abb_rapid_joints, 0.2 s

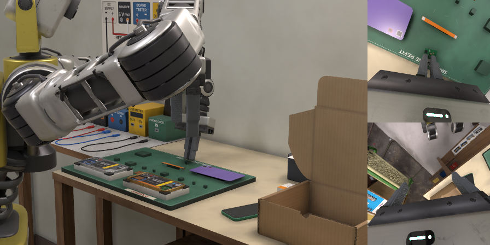R joints 124 55 -89 125 -57 101 -106, 301 -190 288, 0 0 -100, 0 100 0, 110. L joints 84 43 -113 24 122 -93 23, 482 487 32, -23 -24 -94, -72 69 0, 8. Torso joints 372. Base. Camera 50 -1222 521, 23 95 -21, 97 -23 0
T_ROB_R: MoveAbsJ [123.7,55.0,-89.4,125.3,-57.4,101.2,-106.2], vmax, fine, tool0;
T_ROB_R: g_MoveTo 110.0;
T_ROB_L: MoveAbsJ [84.0,43.5,-113.3,23.5,121.6,-93.2,23.1], vmax, fine, tool0;
T_ROB_L: g_MoveTo 8.0;
Set_torso [372.3];
Set_base [0.0,0.0,0.0];

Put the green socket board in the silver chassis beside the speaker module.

T_ROB_R: MoveAbsJ [123.8,55.0,-89.3,125.3,-57.4,101.2,-106.2], vmax, fine, tool0;
T_ROB_L: MoveAbsJ [88.6,48.7,-114.0,35.0,118.8,-91.9,25.9], vmax, fine, tool0;
T_ROB_L: g_MoveTo 6.0;
Set_base [-0.1,0.0,0.0];
